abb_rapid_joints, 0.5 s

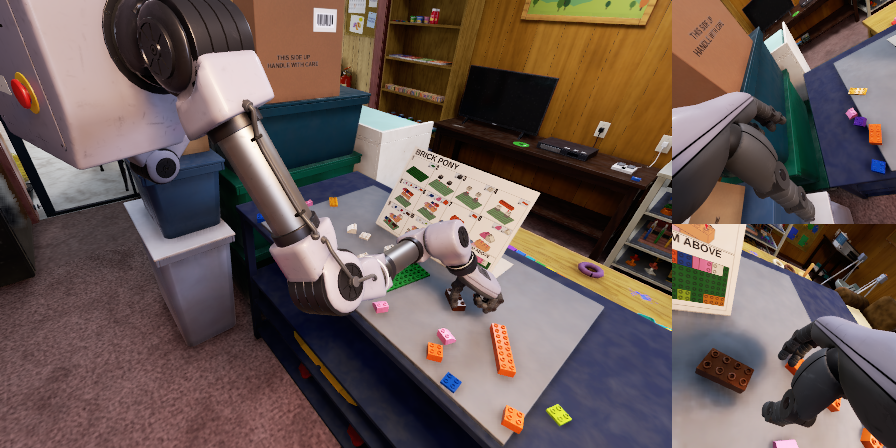R joints 1 30 78 -3 -61 64, 441 -575 67, 0 0 -100, 52 -86 0, 58, tips 15 10 124, 24 83 125, 5 83 125, -11 40 66, -27 38 59. L joints 20 2 131 2 -114 1, 470 275 353, 0 0 -100, -100 0 0, 96, tips 15 12 123, 26 -105 124, 5 -106 125, -16 -106 122, -40 -102 103. Torso joints 700. Base. Camera -233 -596 642, 72 45 -53, 56 -83 5
T_ROB_R: MoveAbsJ [1.3,29.8,77.7,-2.8,-60.8,64.1], vmax, fine, tool0;
T_ROB_R: g_MoveTo 58.0;
T_ROB_R: Set_thumb [15.4,10.1,123.8];
T_ROB_R: Set_index [23.8,83.0,125.4];
T_ROB_R: Set_middle [5.0,83.2,125.1];
T_ROB_R: Set_ring [-11.3,40.1,65.8];
T_ROB_R: Set_little [-27.1,37.8,59.2];
T_ROB_L: MoveAbsJ [20.4,1.6,130.7,1.7,-114.1,1.2], vmax, fine, tool0;
T_ROB_L: g_MoveTo 96.0;
T_ROB_L: Set_thumb [15.0,12.0,123.1];
T_ROB_L: Set_index [25.9,-105.4,124.4];
T_ROB_L: Set_middle [5.0,-106.2,125.3];
T_ROB_L: Set_ring [-16.1,-106.3,121.7];
T_ROB_L: Set_little [-39.7,-102.0,103.2];
Set_torso [700.3];
Set_base [0.0,0.0,0.0];

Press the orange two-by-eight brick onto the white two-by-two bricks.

T_ROB_R: MoveAbsJ [2.0,37.0,67.4,2.3,-57.0,71.4], vmax, fine, tool0;
T_ROB_R: g_MoveTo 57.8;
T_ROB_R: Set_thumb [15.5,10.4,123.9];
T_ROB_R: Set_index [23.9,82.5,125.4];
T_ROB_R: Set_middle [5.0,82.9,125.0];
T_ROB_R: Set_ring [-11.4,40.1,65.9];
T_ROB_R: Set_little [-27.1,37.7,59.1];
T_ROB_L: MoveAbsJ [20.5,1.6,130.6,1.6,-114.1,1.1], vmax, fine, tool0;
